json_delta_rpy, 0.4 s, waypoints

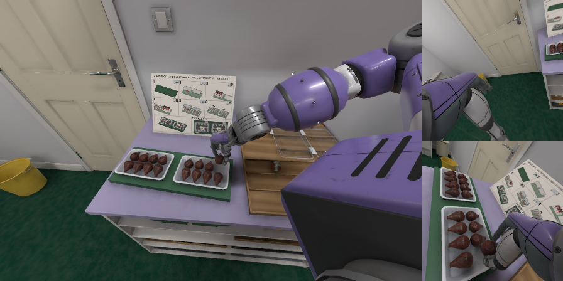R 434 -272 879, -7 0 -100, 100 3 -7, 19, tips 15 23 124, 15 69 125, 7 45 63, -10 42 56. L 349 471 1112, 0 0 -100, -100 0 0, 96, tips 15 12 123, 21 -106 124, 4 -106 125, -13 -107 122. Base. Head -34 42. Camera 166 -47 1284, 61 -42 -68, -56 -83 0

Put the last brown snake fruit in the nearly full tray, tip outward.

{"right": {"position": {"x": 1.5, "y": -2.9, "z": -29.7}, "rotation": {"roll": 0.0, "pitch": 0.1, "yaw": -1.3}, "grip": 0.04, "thumb": {"thumb_x": 1.0, "thumb_y": 10.4, "thumb_z": -2.8}, "index": {"index_x": 0.8, "index_y": -10.1, "index_z": -2.2}, "middle": {"middle_x": 0.0, "middle_y": 0.0, "middle_z": -0.1}, "ring": {"ring_x": 0.0, "ring_y": -0.9, "ring_z": 0.6}}, "left": {"position": {"x": -0.1, "y": 0.2, "z": -0.2}, "rotation": {"roll": 0.1, "pitch": 0.3, "yaw": -0.1}}, "base": {"forward": 0.2, "left": 0.6, "turn_left": 0.0}, "head": {"pan": 0.1, "tilt": 0.0}}
